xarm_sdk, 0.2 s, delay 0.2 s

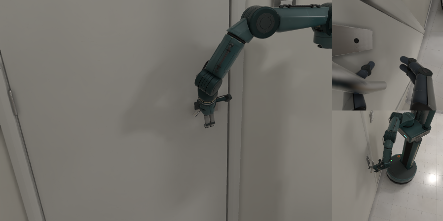R 567 163 932, 35 -51 -78, -64 48 -60, 51, tips 0 -34 122, 10 31 123, -10 31 123. Camera 52 1082 1388, 56 -74 -37, -81 -58 -6
arm.set_servo_cartesian([567.4, 162.9, 931.9, -142.6, -9.1, -134.1])
arm.set_gripper_position(410)
arm.move_thumb(0.0, -34.0, 122.5)
arm.move_index(9.7, 31.5, 122.9)
arm.move_middle(-9.7, 31.5, 122.9)

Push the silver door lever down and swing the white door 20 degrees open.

arm.set_servo_cartesian([521.6, 216.7, 928.1, -142.0, -8.6, -136.2])
arm.set_gripper_position(373)
arm.move_thumb(0.0, -29.4, 122.4)
arm.move_index(9.7, 31.3, 122.7)
arm.move_middle(-9.7, 31.3, 122.7)
